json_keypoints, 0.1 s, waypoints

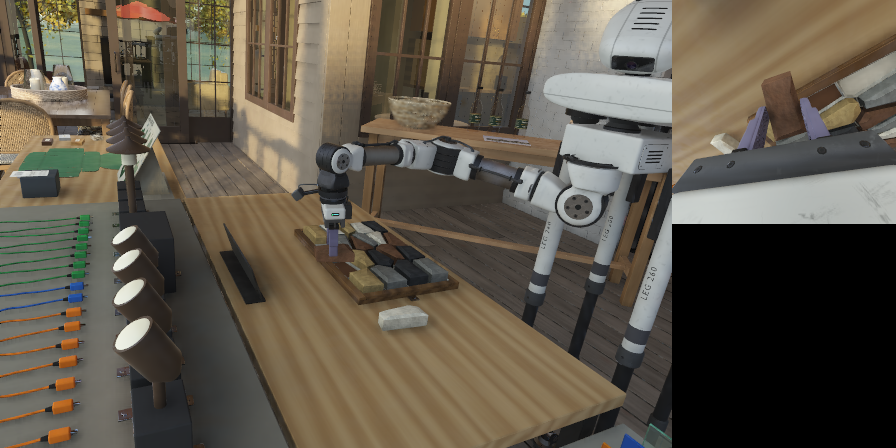R 796 -227 107, -7 0 -100, -31 -95 2, 45. Base. Camera 1261 737 564, -41 -84 -35, -91 41 8
{"arm": {"points": [803.8, -227.0, 226.9, 805.6, -196.7, 106.3, 785.6, -258.3, 107.9]}, "base": [0.0, 0.0, 0.000]}

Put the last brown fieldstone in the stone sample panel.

{"arm": {"points": [785.3, -238.6, 226.5, 791.2, -218.8, 105.4, 757.1, -259.5, 108.7]}, "base": [-0.2, -0.1, 0.000]}
